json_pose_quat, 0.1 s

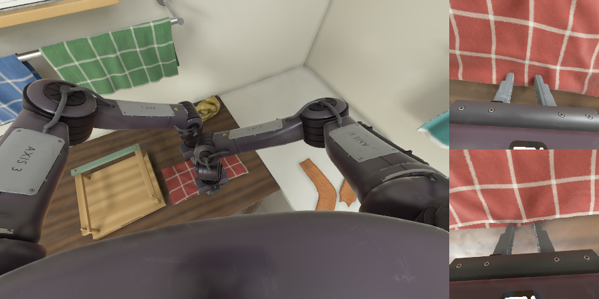R 350 4 796, 0 -1 -100, 27 -96 1, 34. L 494 54 798, 0 0 -100, -33 94 0, 34. Base. Head -8 60. Camera 123 -9 1507, 49 -7 -87, -14 -99 0
{"right": {"position": [0.350, 0.004, 0.796], "rotation": [0.004, 0.991, 0.134, 0.001], "gripper": 0.034}, "left": {"position": [0.494, 0.054, 0.798], "rotation": [0.000, -0.167, 0.986, -0.002], "gripper": 0.034}, "base": [0.000, 0.000, 0.000], "head": [-0.138, 1.049]}

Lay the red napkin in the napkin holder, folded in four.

{"right": {"position": [0.350, 0.004, 0.793]}, "left": {"position": [0.494, 0.054, 0.794]}}
